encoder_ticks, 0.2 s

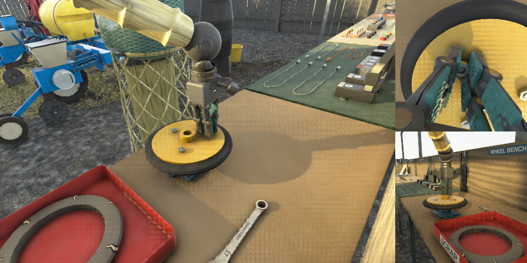R joints 101 27 57 103 -86 -61 -137, 707 -47 112, 0 0 -100, 49 -87 0, 12. Torso joints 798. Base. Camera 1199 -282 462, -77 32 -55, 42 90 -7
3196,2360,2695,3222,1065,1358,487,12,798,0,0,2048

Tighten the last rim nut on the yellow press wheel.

3205,2355,2684,3223,1073,1366,776,0,797,0,0,2048
